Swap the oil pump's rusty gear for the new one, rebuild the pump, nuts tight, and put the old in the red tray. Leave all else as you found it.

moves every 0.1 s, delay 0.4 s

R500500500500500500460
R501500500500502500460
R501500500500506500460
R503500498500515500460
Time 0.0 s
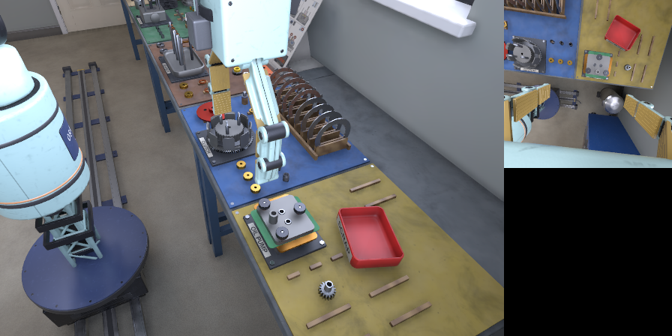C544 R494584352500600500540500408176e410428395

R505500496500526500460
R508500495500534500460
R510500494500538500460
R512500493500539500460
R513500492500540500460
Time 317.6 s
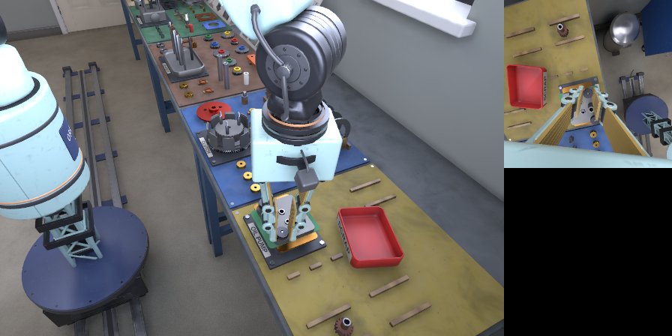C544 R513625340500600500400500504024e440457379

R500500499500487500500
R500500499500465500500
R500500499500458500500
R500500500500457500500
R500500500500457500500
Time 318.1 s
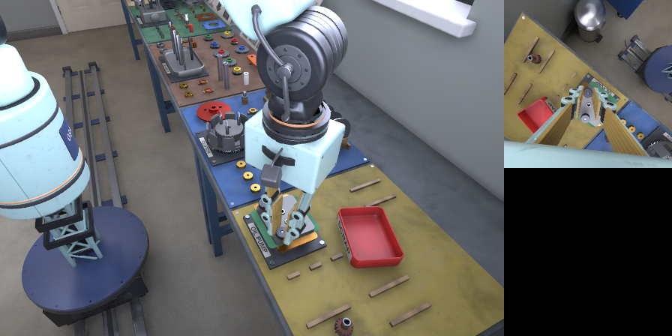C544 R513625340500600500417500556027e440457379

R500500500500457500500
R500500500500457500500
R500500500500457500500
R500500500500458500500
R500500500500461500483
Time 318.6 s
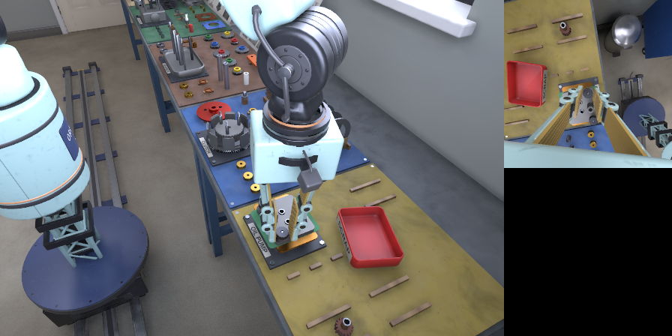C544 R513625340500600500401500484028e440457378

R500500500500488500500
R500500501500520500500
R500500501500539500500
R499500501500543500500
R500500500500537500500
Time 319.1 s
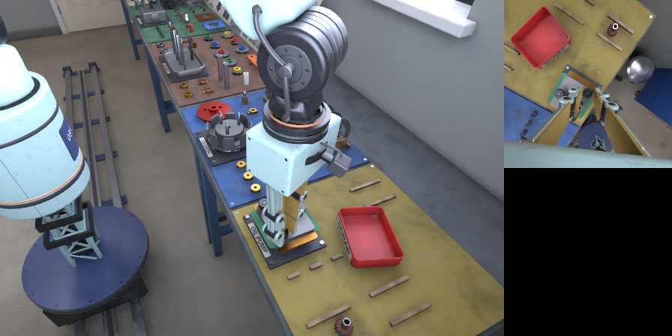C544 R513625340500600500436500423028e440457378

R500500500500521500500
hold
R500500500500502500500
hold
hold
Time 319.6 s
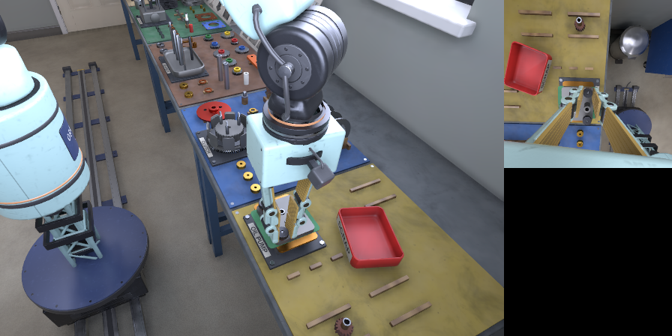C544 R513625340500600500404500473024e440457379

R500499500500517500500
R500499500500534500500
R500499500500543500500
R500499500500543500500
R500499500500542500500
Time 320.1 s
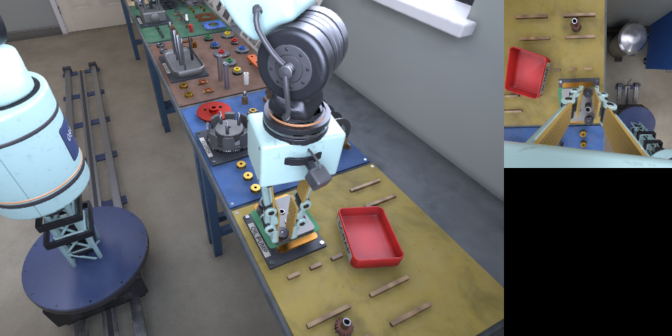C544 R513625340500600500403500477024e440457379

R499500500500530500500
R499500500500513500510
R499500500500502500505
hold
hold
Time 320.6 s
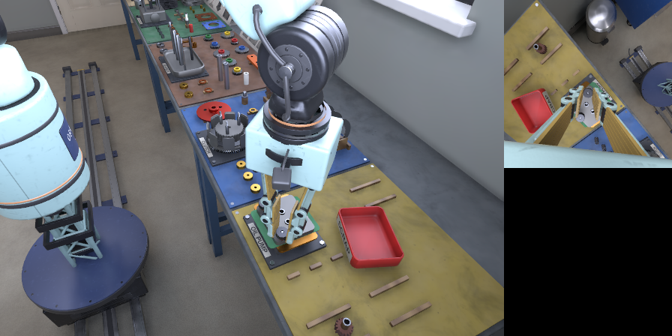C544 R513625340500600500412500547024e440457379

R500500500500500500500
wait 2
R500493500
R500485500
R500477500
R501476499500500500497
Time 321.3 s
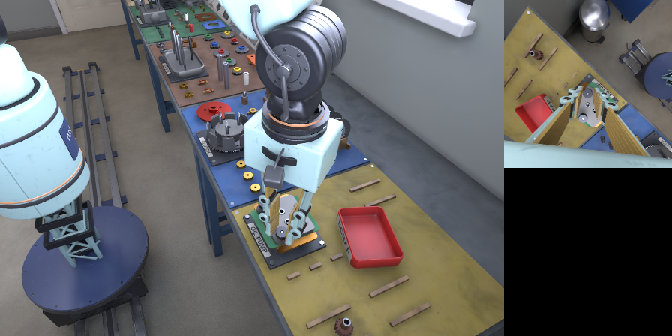C544 R513625340500600500414500552029e439457379

R502482497
R504492493
R512500483
R519501471
R527501459
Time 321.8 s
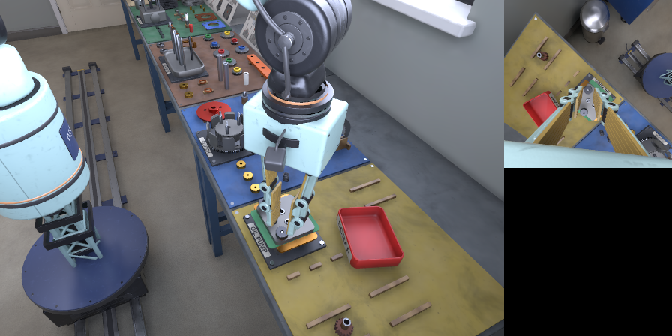C544 R513616340500600500414500552026e436452380

R531502452
R534509448
R533517448
R529526455
R524531463
